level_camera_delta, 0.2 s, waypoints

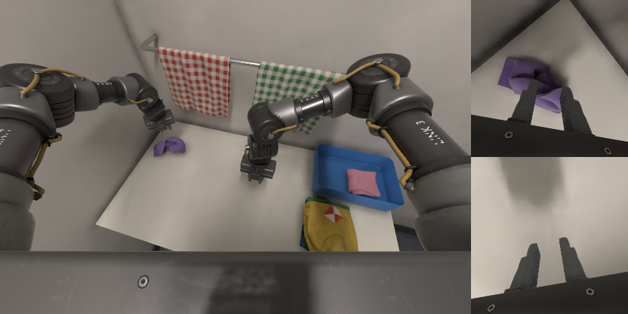R 75 595 300, 0 100 0, 96 0 -27, 28. L -333 607 573, -14 93 34, 93 0 37, 31. Base. Head 0 56. Camera 758, 0 83 56, 100 0 0

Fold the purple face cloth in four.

R500500500 L493507494499502500497 B500500500
